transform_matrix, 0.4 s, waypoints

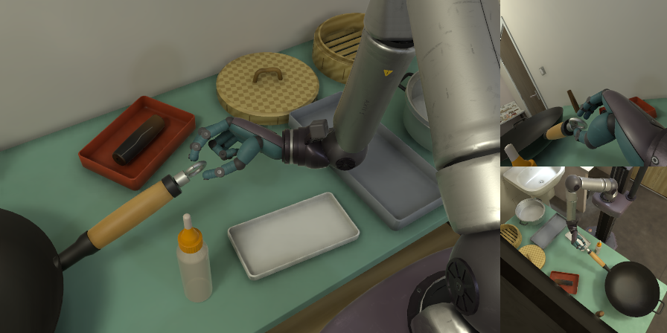R 503 95 1049, 2 94 -34, 93 11 35, 24, tips 15 26 124, 24 63 125, 6 66 125, -10 40 66, -21 39 59. Base. Camera 13 307 1620, 57 -36 -74, -52 -85 1
matrix: -0.368 0.930 0.024 0.503 0.328 0.106 0.939 0.095 0.870 0.353 -0.344 1.049; gripper: 0.024; thumb: 0.015 0.026 0.124; index: 0.024 0.063 0.125; middle: 0.006 0.066 0.125; ring: -0.010 0.040 0.066; little: -0.021 0.039 0.059
base: 0.000 0.000 0.000

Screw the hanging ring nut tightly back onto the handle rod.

matrix: -0.368 0.929 0.024 0.503 0.327 0.106 0.939 0.095 0.870 0.353 -0.343 1.049; gripper: 0.009; thumb: 0.015 0.034 0.124; index: 0.024 0.054 0.126; middle: 0.006 0.060 0.125
